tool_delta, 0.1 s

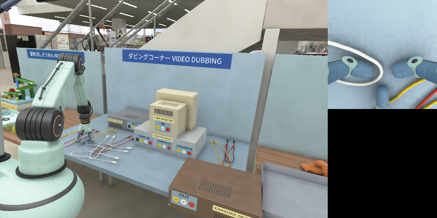R -491 622 1185, 0 100 0, -90 0 45, 27, tips 0 -22 133, 19 11 132, -19 11 132. Base. Camera 622, 1 29 96, 100 -4 0

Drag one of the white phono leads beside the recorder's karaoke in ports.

R500499501500500500494t500505500i496498500m504498500 B500500500
